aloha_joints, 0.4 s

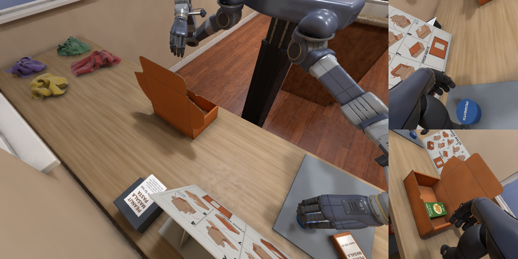R joints 75 58 -42 126 93 -92 -18, 375 -220 200, 29 11 -95, 56 79 26, 42, tips 15 19 124, 21 75 125, 4 75 125, -13 75 121, -27 78 109. L joints 68 81 -54 32 91 -97 -83, 470 587 92, 0 0 -100, -70 72 0, 72, tips 15 -3 125, 21 -90 126, 4 -90 125, -13 -91 121, -27 -93 108. Torso joints 533. Base. Camera 812 475 638, -36 -50 -79, -79 61 -2
[1.193, 1.416, -0.939, 0.551, 1.597, -1.694, -1.448, 0.75, 0.015, -0.003, 0.125, 0.021, -0.090, 0.126, 0.004, -0.090, 0.125, -0.013, -0.091, 0.121, -0.027, -0.093, 0.108, 1.308, 1.018, -0.736, 2.197, 1.628, -1.614, -0.320, 0.44, 0.015, 0.019, 0.124, 0.021, 0.075, 0.125, 0.004, 0.075, 0.125, -0.013, 0.075, 0.121, -0.027, 0.078, 0.109, 0.533, 0.000, 0.000, 0.000]

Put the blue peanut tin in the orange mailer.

[1.191, 1.335, -0.987, 0.528, 1.598, -1.611, -1.519, 0.75, 0.015, -0.003, 0.125, 0.021, -0.090, 0.126, 0.004, -0.090, 0.125, -0.013, -0.090, 0.121, -0.027, -0.093, 0.108, 1.305, 1.025, -0.731, 2.195, 1.633, -1.615, -0.315, 0.43, 0.015, 0.019, 0.124, 0.021, 0.075, 0.125, 0.004, 0.075, 0.125, -0.013, 0.076, 0.121, -0.027, 0.078, 0.109, 0.531, 0.000, 0.000, 0.000]
